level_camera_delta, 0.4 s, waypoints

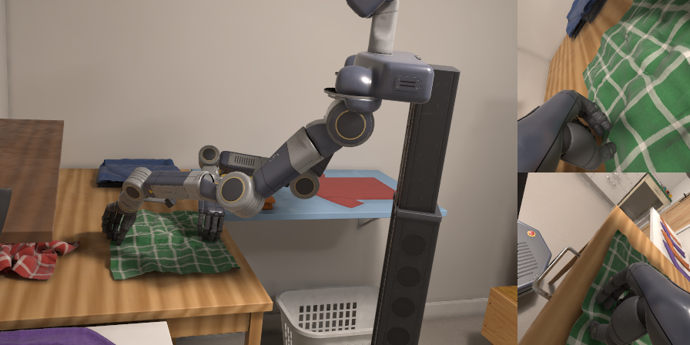R -79 658 1611, -7 100 -3, 29 -1 -96, 25, tips 14 21 124, 21 62 126, 4 60 125, -12 54 122, -28 60 109. L -339 657 1529, -24 97 -4, 32 4 -95, 17, tips 15 -30 124, 20 -63 126, 4 -61 125, -12 -55 122, -28 -60 109. Base. Camera 1493, 2 27 96, 100 -9 0

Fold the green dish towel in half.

R500503500500500500492t500500500i500491499m500492500r500492500l500490500 L500502499499500500485t501492500i501509499m500508500r500508500l500508500 B500500500
